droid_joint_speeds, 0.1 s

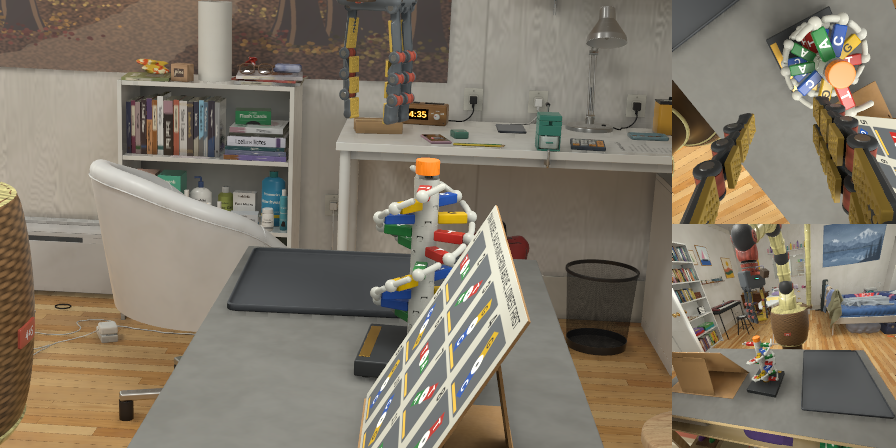R joints 2 14 25 73 0 66 118, 666 -23 340, 1 -1 -100, 86 -50 1, 53. Torso joints 289. Camera 696 -1428 527, -5 97 -24, 100 6 3

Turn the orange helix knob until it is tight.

[0.05, -0.44, 0.11, 0.43, 0.10, -0.13, -0.64, 0.60, 0.000]
